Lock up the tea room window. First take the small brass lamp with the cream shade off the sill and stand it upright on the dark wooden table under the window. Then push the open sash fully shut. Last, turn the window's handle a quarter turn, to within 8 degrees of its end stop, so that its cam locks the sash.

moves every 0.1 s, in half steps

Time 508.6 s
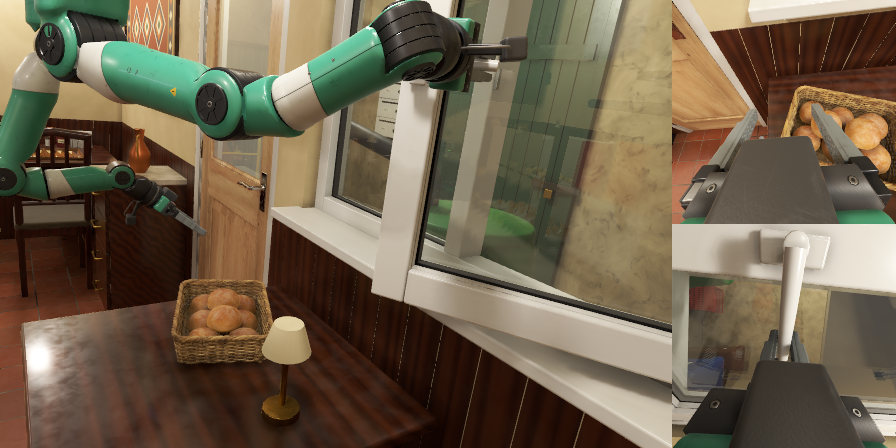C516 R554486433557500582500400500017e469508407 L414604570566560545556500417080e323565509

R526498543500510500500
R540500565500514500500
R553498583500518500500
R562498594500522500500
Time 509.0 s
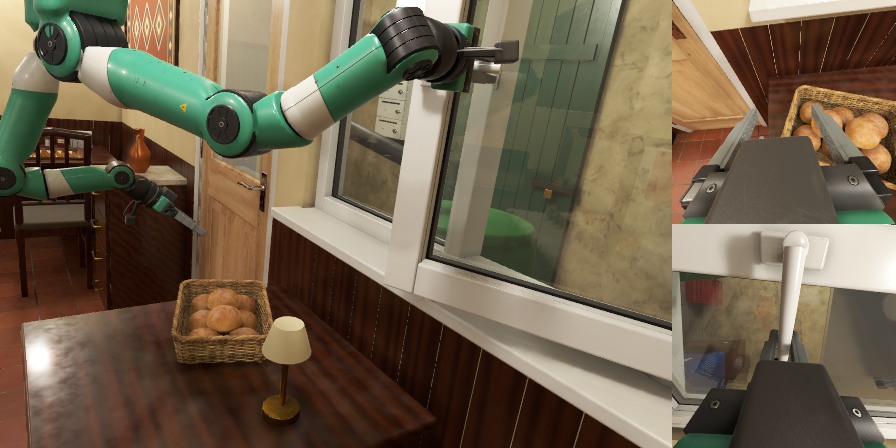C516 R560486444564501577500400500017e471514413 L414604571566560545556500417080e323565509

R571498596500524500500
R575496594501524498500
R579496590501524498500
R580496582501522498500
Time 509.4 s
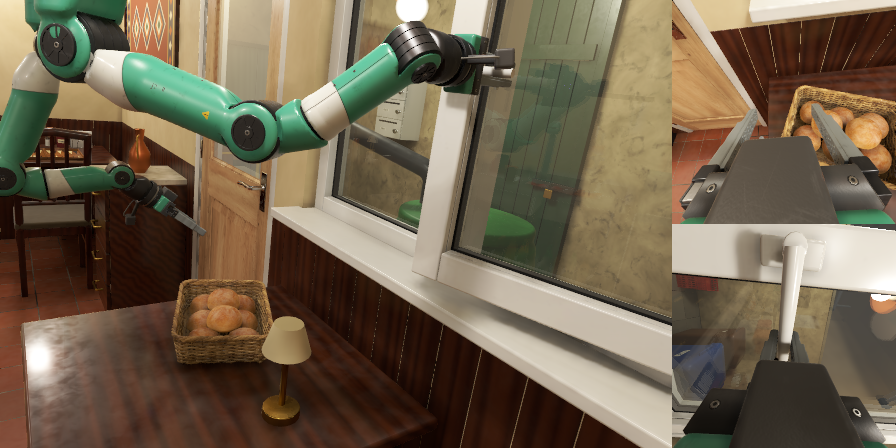C516 R572486460574500567500400500017e475517426 L414604571566560545556500417080e323565509

R573496572500520500500
R565496560500518500500
R551496545500514500500
R538496532500510500500
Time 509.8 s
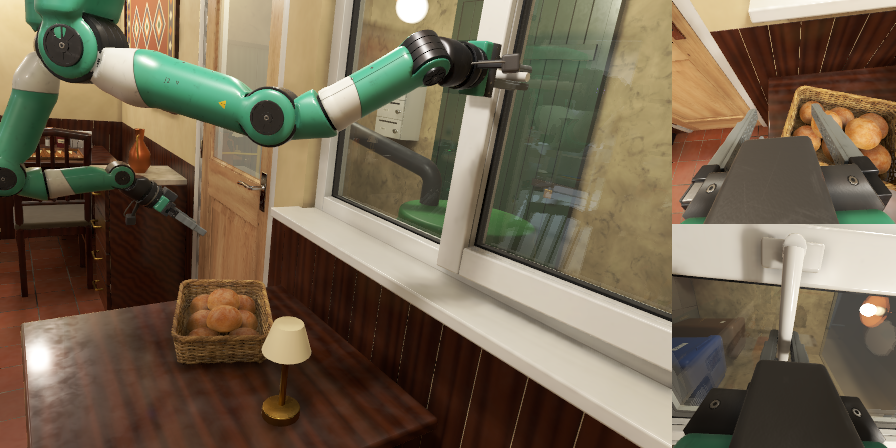C516 R583486471581500559500400500017e478512437 L414604571566560545556500417080e323565509

R526496522498506499500
R518496515500506500500
R514496512
R512496510500504500500
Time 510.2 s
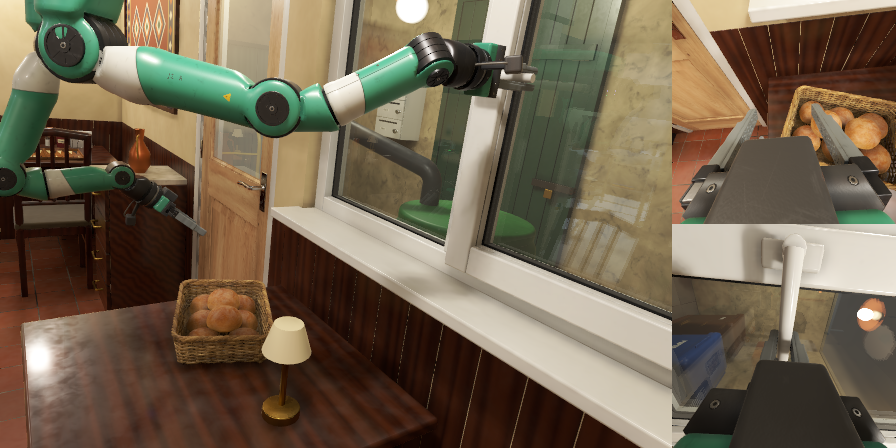C516 R586486473583500556500400500017e479509440 L414604570566560545556500417080e323565509

R511496509
R509496508
R508496506500502500500
hold
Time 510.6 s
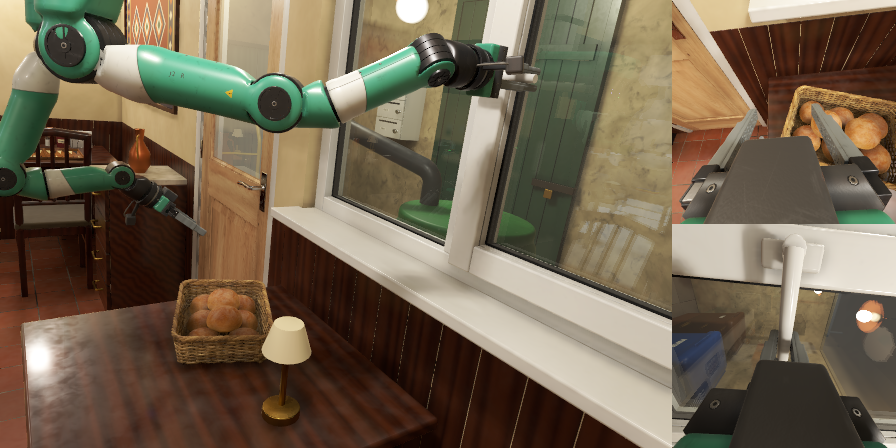C516 R588486474584500555500400500017e479507441 L414604570566560545556500417080e323565509

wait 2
R502496501
R506496505
R511496509
R502498501
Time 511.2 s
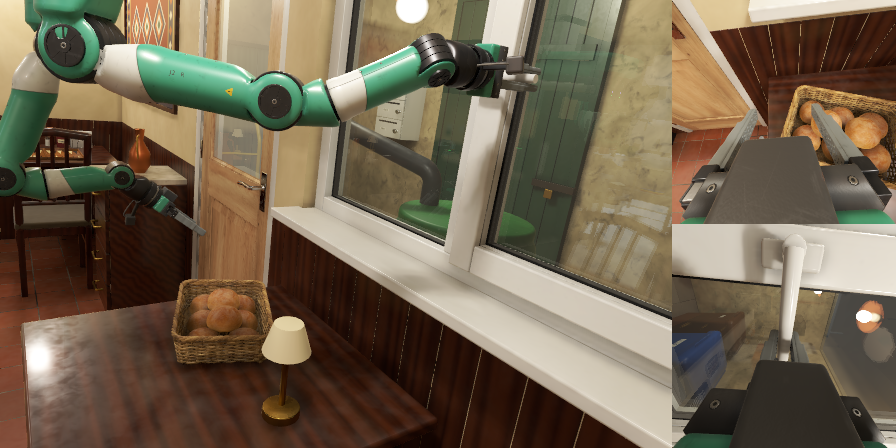C516 R588486475584500554501400500017e479506441 L414604570566560544556500417080e323565509

hold
hold
hold
hold
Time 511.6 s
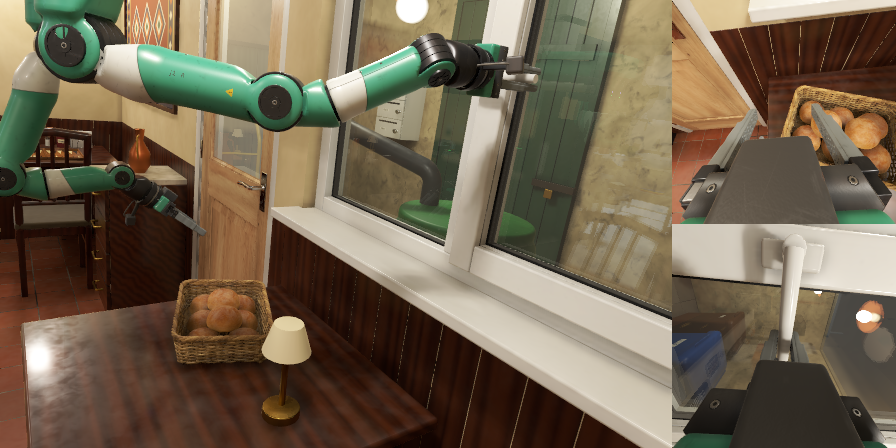C516 R588486475584500554501400500017e479507441 L414604570566560545556500417080e323565509

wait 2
R502500501503500500500
R503506503507500504500
R503516503515500510500
R502526504526500516500
R500540506533500523500
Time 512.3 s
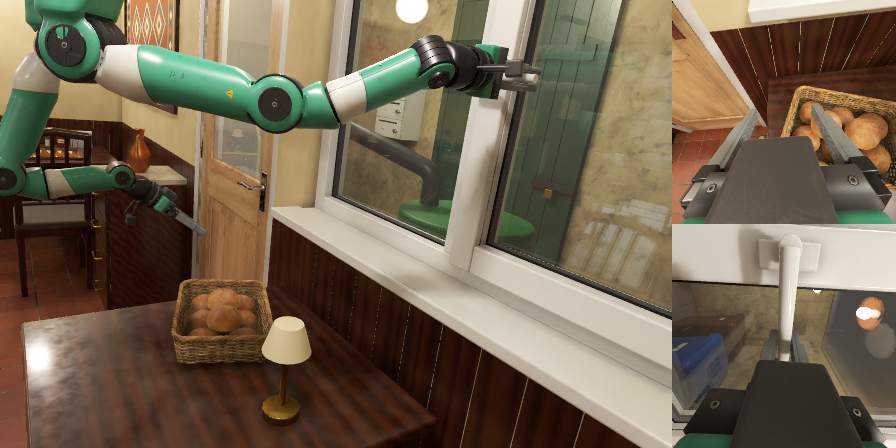C516 R588486475584499554503400494018e479508441 L415604570566560545556500417080e323565509

R499552507538498529500
R497564510540498533500
R493572512540498533500
R491572516540498533500
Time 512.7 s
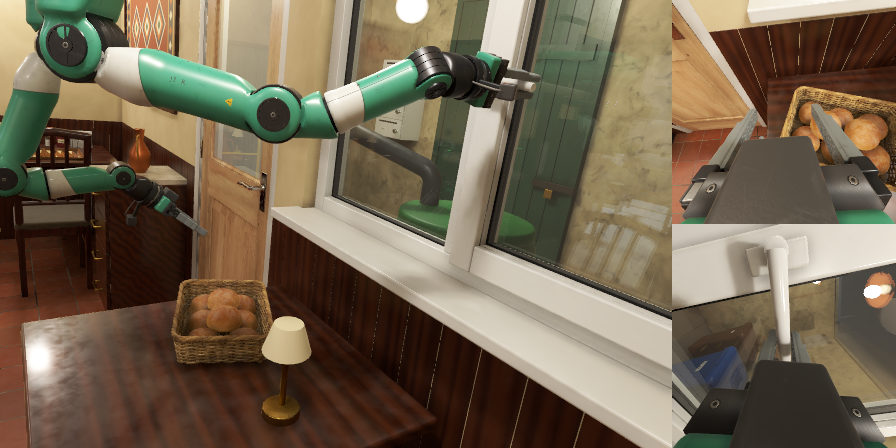C516 R587489475584498554515405473019e478512442 L415604570566560545556500417080e323565509

R488572521540498533500
R485570524540496533500
R484568528540496533500
R481566531538496532500
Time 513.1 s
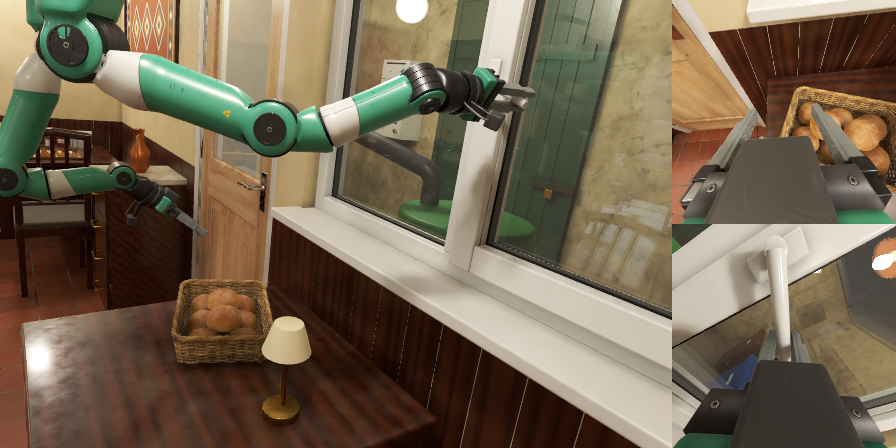C516 R586495477584498554528417453020e477518443 L415604570566560544556500417080e323565509

R480564536538496532500
R478560539538496532500
R477558543540496533500
R474554546541496532500
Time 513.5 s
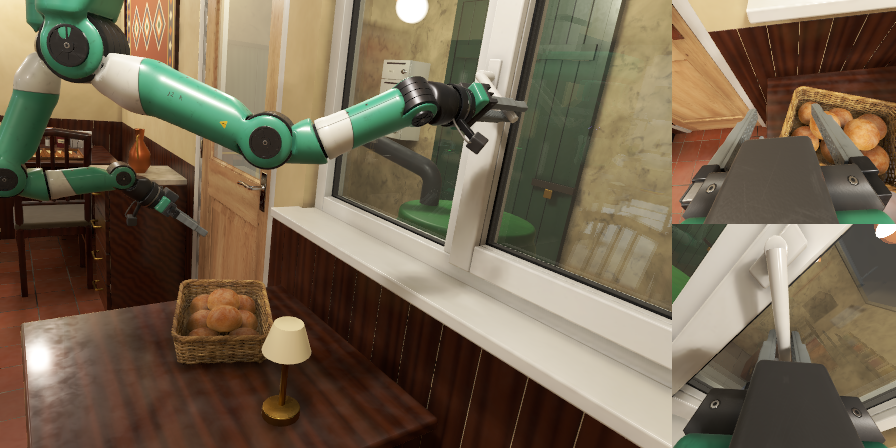C516 R585501479584499554540434436020e475523444 L415604570566560544556500417080e323565509

R473550551541496532500
R472546552540496531500
R471540554540496531500
R469536555540494531500
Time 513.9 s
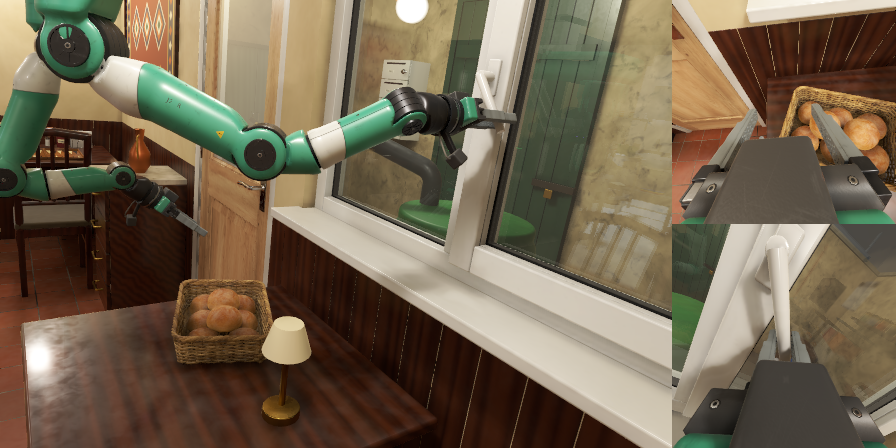C516 R582506484585500553548456424019e472528447 L415604570566560544556500417080e323565509

R470530558541494529500
R468526560541494529500
R468520560541496529500
R468516560541496529500
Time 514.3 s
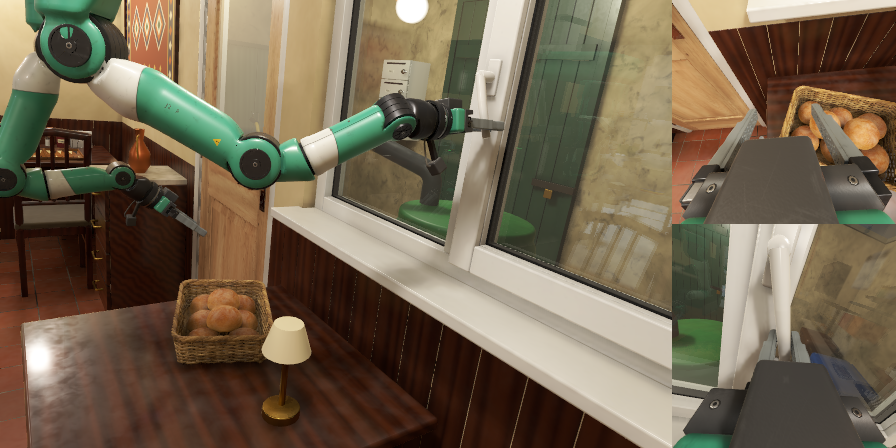C516 R578509489584501554553482417019e470532450 L415604570566560544556500417080e323565509

R470510558539496528500
R473506553535496524500
R477504549527494517500
R482500540519496511500
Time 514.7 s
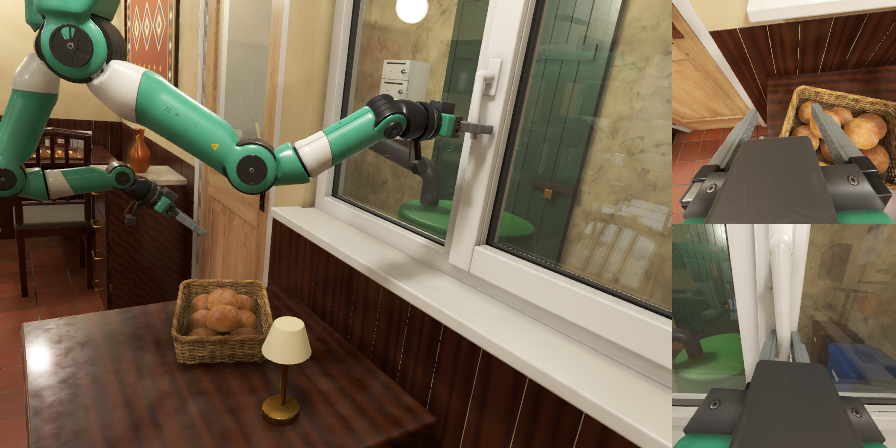C516 R575510494584502554554505416019e468535452 L415604570566560544556500417080e323565509

hold
hold
R491500526
hold
R491500526503496503511
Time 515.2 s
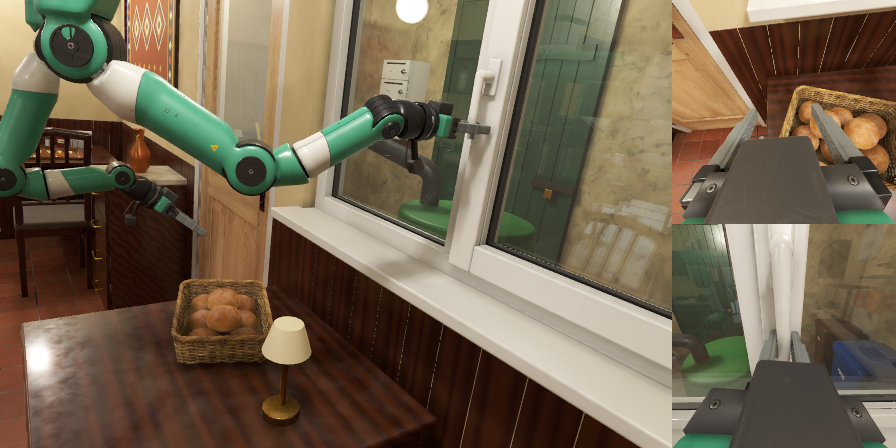C516 R574510494584501554554509416018e468535453 L415604570566560544556500417080e323565509

R495500519495496496500
R503500505483496489518
R508502494480498486500
R509502484485500490505
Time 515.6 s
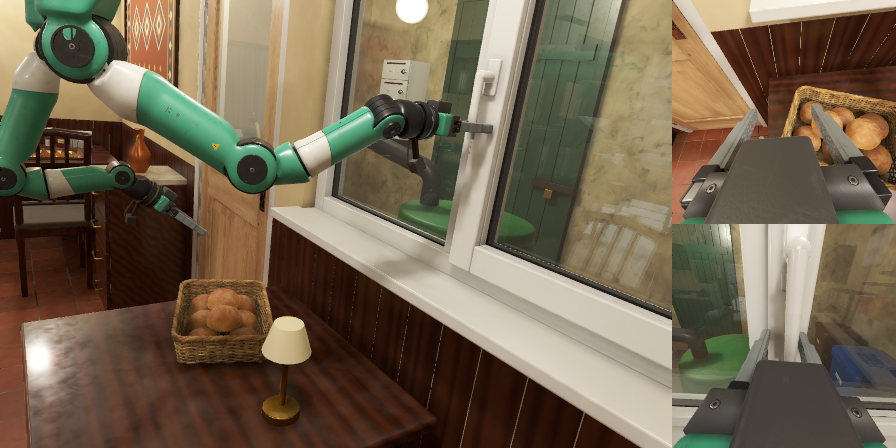C516 R575510496583501556556501417040e469534453 L414604571566560545556500417080e323565509

R496502489
R488502490497500500510
R473502480
R458500470500500500510
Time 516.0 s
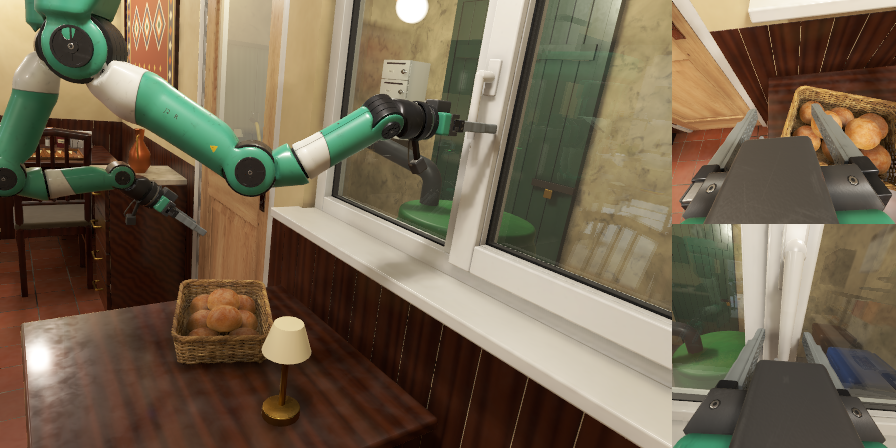C516 R573510494583501556556497417055e468536452 L414604571566560545556500417080e323565509

R439500457
R425500450500498500505
R420500446
R425500450
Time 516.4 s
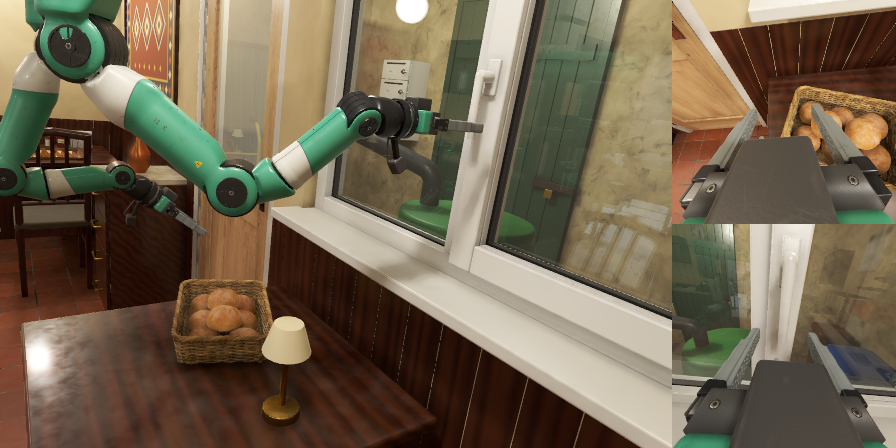C516 R562510486583501556556497417070e462545447 L414604571566560545556500417080e323565509

R438500461500500500500
R455500473
R472500484
hold
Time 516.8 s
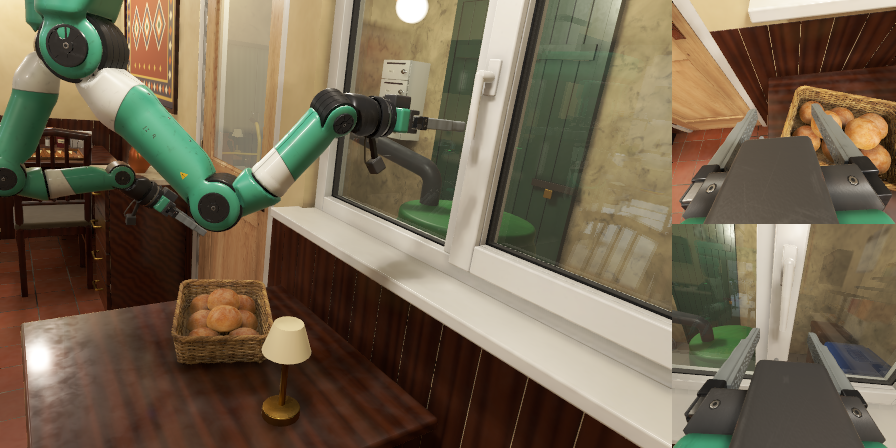C516 R553510480583502556556497417070e457550444 L414604571566560545556500417080e323565509

hold
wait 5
R500502500
hold
hold
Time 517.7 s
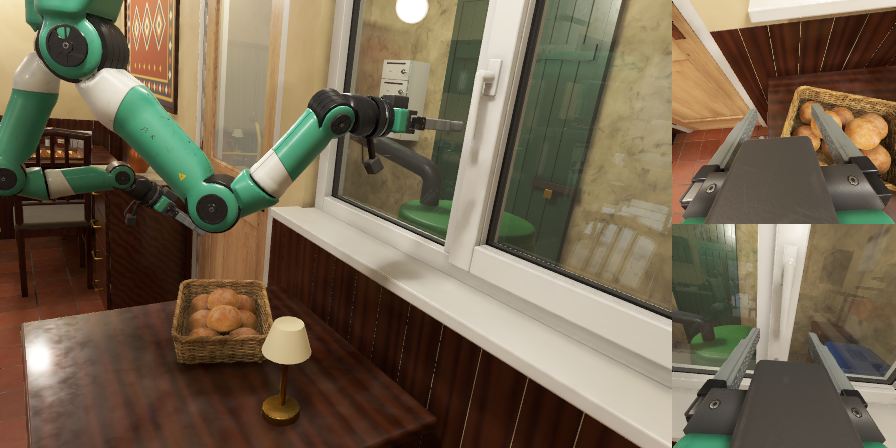C516 R552510480583501556556497417070e457550444 L414604571566560545556500417080e323565509

hold
hold
hold
hold
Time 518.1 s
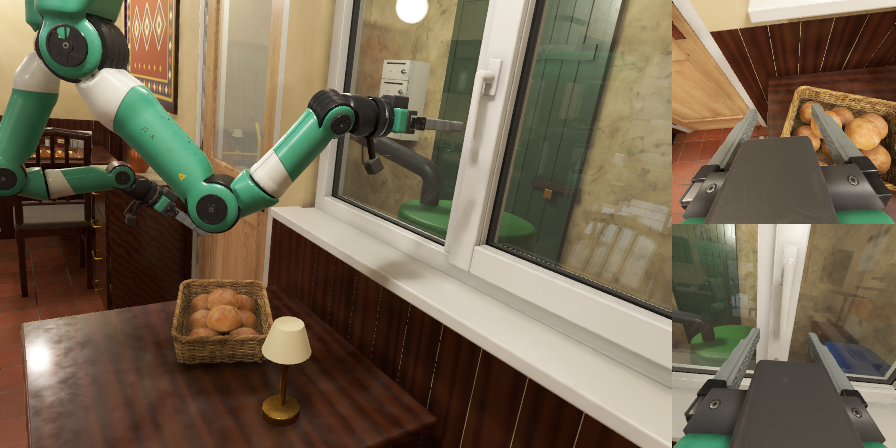C516 R552510480583502556556497417070e457550444 L414604571566560545556500417080e323565509

hold
hold
